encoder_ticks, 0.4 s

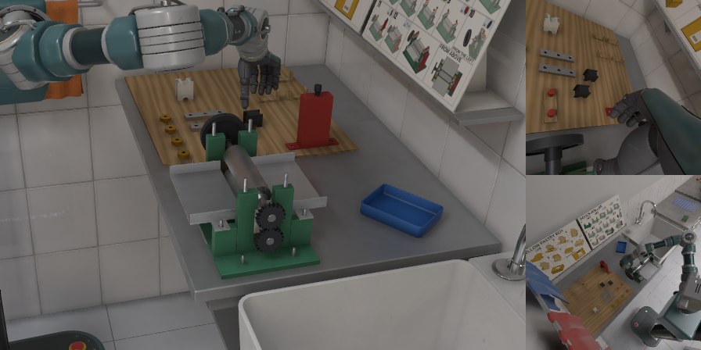R joints 122 51 -125 110 106 -38 -1, 522 -98 1061, 0 1 -100, 62 79 0, 61, tips 15 9 125, 21 85 126, 4 86 125, -12 87 122, -28 89 109. Torso joints 722. Base. Camera -12 -1479 1739, 33 79 -51, 93 -35 6
3434,2629,631,3304,3260,1611,2036,61,15,9,125,21,85,126,4,86,125,-12,87,122,-28,89,109,722,0,0,2048

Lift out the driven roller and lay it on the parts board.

3446,2858,646,3479,2890,1450,2506,64,15,7,125,21,87,125,4,87,125,-12,86,122,-27,89,109,721,0,0,2048
